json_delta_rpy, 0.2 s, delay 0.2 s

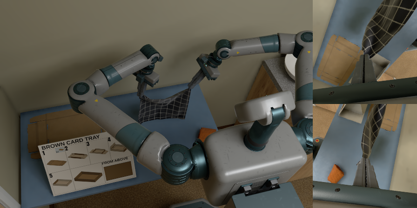R 578 -8 338, 0 47 -88, 98 16 8, 1. L 579 252 341, -3 15 -99, -77 -64 -8, 1. Base. Camera -306 437 1550, 55 -17 -82, -24 -97 4

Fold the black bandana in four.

{"right": {"position": {"x": -0.3, "y": -0.4, "z": -0.7}}, "left": {"position": {"x": -0.5, "y": 0.4, "z": -0.8}, "rotation": {"roll": -0.4, "pitch": -1.3, "yaw": 7.8}, "grip": 0.00}}
